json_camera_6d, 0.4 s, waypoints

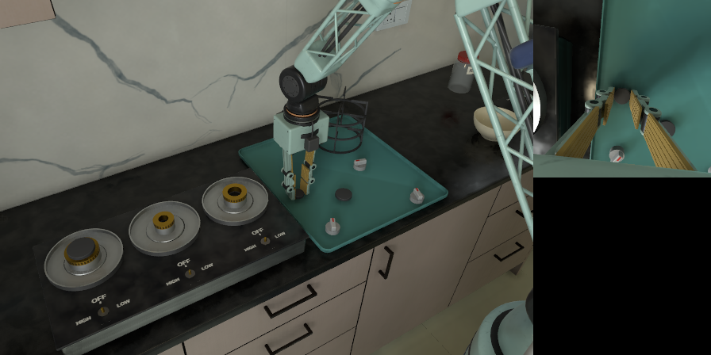R 88 29 1275, 1 76 65, 87 -33 37, 34. Camera 1737, -1 -76 -65
{"arm": {"position": [0.088, 0.029, 1.275], "rotation": [-0.498, -0.559, 0.663, 0.867, -0.329, 0.374], "gripper": 0.034}}

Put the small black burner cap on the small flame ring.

{"arm": {"position": [0.088, 0.022, 1.269], "rotation": [-0.498, -0.560, 0.662, 0.867, -0.328, 0.375], "gripper": 0.027}}
